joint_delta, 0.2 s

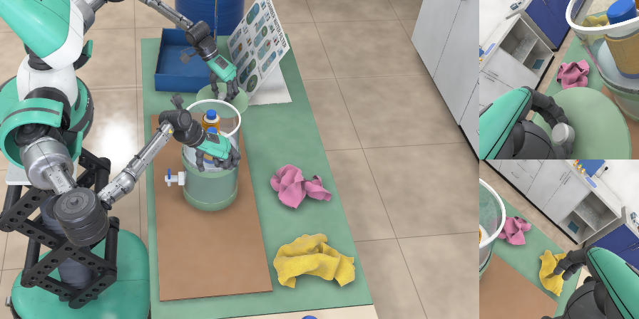R joints 112 70 -98 127 71 -71 54, 454 -200 354, 1 -1 -100, 99 12 1, 59, tips 15 9 125, 24 84 125, 6 84 125, -10 41 66, -22 39 60. L joints 105 65 -110 109 85 -43 11, 506 202 253, 0 0 -100, -81 58 0, 23, tips 14 -28 124, 24 -66 125, 6 -66 125, -10 -42 56, -22 -42 51. Torso joints 320. Base. Camera 347 -1291 1536, 11 68 -72, 99 -10 5

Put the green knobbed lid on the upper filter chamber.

R495528503500507513476501t500500500i500499500m500500500r500500500l500500500 L552503539505557425488485t501486496i499509498m500506498r500500501l500500500 B500500500
